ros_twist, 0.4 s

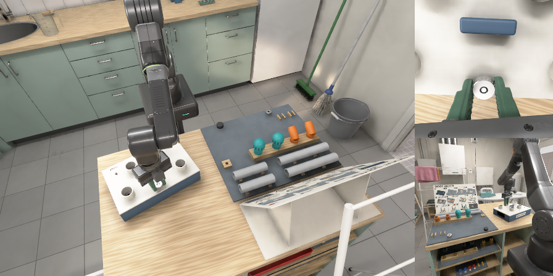R 601 -150 80, 0 0 -100, -35 94 0, 26. Base. Camera 1084 -108 800, -64 19 -74, 33 94 -5

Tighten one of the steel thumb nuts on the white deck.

twist: {linear: {x: 0.000, y: 0.000, z: -0.001}, angular: {x: 0.00, y: 0.00, z: -2.10}}
gripper: {position: 0.012}
cmd_vel: {linear: {x: 0.000, y: 0.000}, angular: {z: 0.000}}
